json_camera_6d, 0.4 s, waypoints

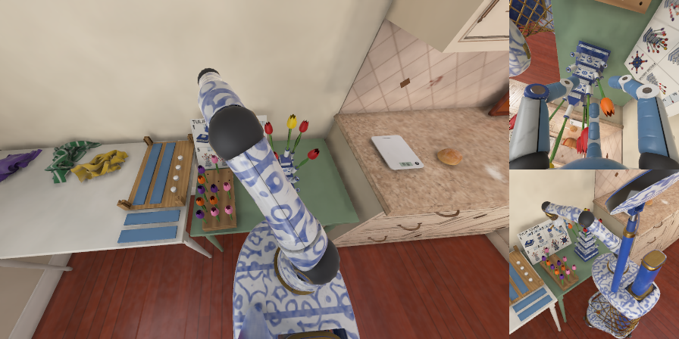R -51 -116 702, 35 62 71, 19 -78 59, 50, tips 0 -33 147, 29 16 147, -29 17 146. Base. Camera 866, 0 -57 -82
{"arm": {"position": [-0.051, -0.116, 0.702], "rotation": [-0.919, 0.074, 0.386, 0.187, -0.782, 0.594], "gripper": 0.050, "thumb": [0.000, -0.033, 0.147], "index": [0.029, 0.016, 0.147], "middle": [-0.029, 0.017, 0.146]}, "base": [0.000, 0.000, 0.000]}

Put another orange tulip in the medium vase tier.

{"arm": {"position": [-0.131, 0.002, 0.690], "rotation": [-0.931, -0.061, 0.359, 0.267, -0.784, 0.560], "gripper": 0.051, "thumb": [0.000, -0.033, 0.147], "index": [0.029, 0.016, 0.147], "middle": [-0.029, 0.016, 0.146]}, "base": [0.000, 0.000, 0.000]}
